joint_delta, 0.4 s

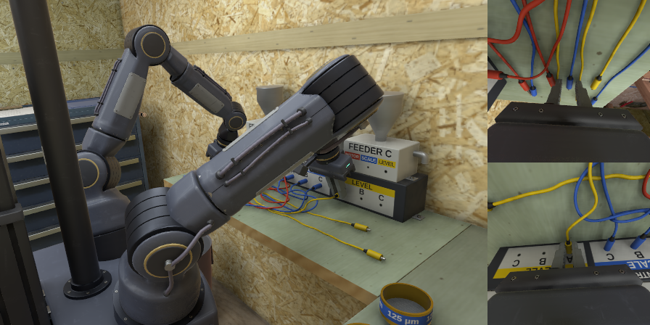R joints 18 46 47 93 -76 57 57, 584 -128 817, 42 1 -91, -2 100 0, 12. L joints -31 37 -33 100 -31 57 117, 464 271 801, -3 42 -91, -100 -8 0, 26. Torso joints 369. Base. Camera -125 -678 1180, 56 77 -30, 80 -60 -5

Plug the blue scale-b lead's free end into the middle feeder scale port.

R499497498505493494507515 L500502500501500497502494 B500500501
